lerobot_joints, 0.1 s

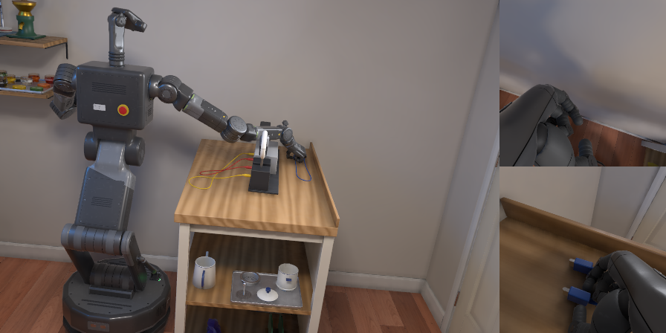R joints 12 58 14 42 47 -42 48, 379 -810 -1, 46 12 -88, 14 -99 -7, 10, tips 17 30 107, 18 65 108, 6 44 74, -10 40 66, -22 39 59. L joints 46 26 -37 117 40 -114 106, 446 102 162, -1 -54 -84, -66 -63 41, 10, tips 17 -29 106, 17 -65 108, 6 -43 74, -10 -40 66, -22 -39 60. Torso joints 377. Base. Camera -1966 -690 812, 94 4 -35, 8 -99 9
{"right_j1.pos": 12.2, "right_j2.pos": 58.3, "right_j3.pos": 14.1, "right_j4.pos": 42.3, "right_j5.pos": 47.3, "right_j6.pos": -41.8, "right_j7.pos": 47.5, "right_grip.pos": 10, "right_thumb_x.pos": 17.5, "right_thumb_y.pos": 29.6, "right_thumb_z.pos": 106.6, "right_index_x.pos": 17.9, "right_index_y.pos": 64.5, "right_index_z.pos": 108.0, "right_middle_x.pos": 6.0, "right_middle_y.pos": 44.0, "right_middle_z.pos": 74.4, "right_ring_x.pos": -9.8, "right_ring_y.pos": 40.3, "right_ring_z.pos": 66.0, "right_little_x.pos": -21.6, "right_little_y.pos": 39.2, "right_little_z.pos": 59.4, "left_j1.pos": 46.1, "left_j2.pos": 26.0, "left_j3.pos": -37.5, "left_j4.pos": 117.1, "left_j5.pos": 40.2, "left_j6.pos": -113.6, "left_j7.pos": 106.5, "left_grip.pos": 11, "left_thumb_x.pos": 17.2, "left_thumb_y.pos": -29.0, "left_thumb_z.pos": 106.3, "left_index_x.pos": 17.5, "left_index_y.pos": -65.0, "left_index_z.pos": 107.9, "left_middle_x.pos": 6.1, "left_middle_y.pos": -43.3, "left_middle_z.pos": 73.9, "left_ring_x.pos": -10.0, "left_ring_y.pos": -40.1, "left_ring_z.pos": 65.9, "left_little_x.pos": -21.6, "left_little_y.pos": -38.6, "left_little_z.pos": 59.7, "t1.pos": 377.4, "forward.pos": 0.0, "left.pos": 0.0, "turn_left.pos": 0.0}

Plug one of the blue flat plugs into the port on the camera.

{"right_j1.pos": 12.2, "right_j2.pos": 58.3, "right_j3.pos": 14.1, "right_j4.pos": 42.3, "right_j5.pos": 47.3, "right_j6.pos": -41.7, "right_j7.pos": 47.5, "right_grip.pos": 8, "right_thumb_x.pos": 17.5, "right_thumb_y.pos": 31.6, "right_thumb_z.pos": 106.6, "right_index_x.pos": 17.9, "right_index_y.pos": 62.5, "right_index_z.pos": 108.0, "right_middle_x.pos": 6.0, "right_middle_y.pos": 44.2, "right_middle_z.pos": 74.7, "right_ring_x.pos": -9.9, "right_ring_y.pos": 40.6, "right_ring_z.pos": 66.6, "right_little_x.pos": -21.4, "right_little_y.pos": 39.2, "right_little_z.pos": 59.5, "left_j1.pos": 46.1, "left_j2.pos": 26.0, "left_j3.pos": -37.5, "left_j4.pos": 117.1, "left_j5.pos": 40.2, "left_j6.pos": -113.6, "left_j7.pos": 106.5, "left_grip.pos": 11, "left_thumb_x.pos": 16.9, "left_thumb_y.pos": -29.0, "left_thumb_z.pos": 105.7, "left_index_x.pos": 17.4, "left_index_y.pos": -64.7, "left_index_z.pos": 107.8, "left_middle_x.pos": 5.7, "left_middle_y.pos": -43.5, "left_middle_z.pos": 73.7, "left_ring_x.pos": -10.1, "left_ring_y.pos": -40.0, "left_ring_z.pos": 65.4, "left_little_x.pos": -21.4, "left_little_y.pos": -38.6, "left_little_z.pos": 59.7, "t1.pos": 377.4, "forward.pos": -0.2, "left.pos": 0.0, "turn_left.pos": 0.0}
